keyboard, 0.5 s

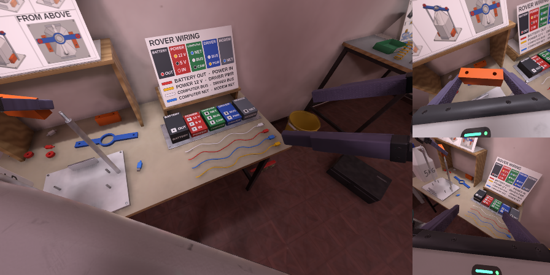R 185 198 211, -59 59 55, 66 -4 75, 128. L -477 266 317, -6 64 77, 100 1 7, 112. Base. Head 16 52. Camera 612, 0 78 62, 100 0 0

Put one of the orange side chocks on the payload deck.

L> d28 f52 s49 e20 x10
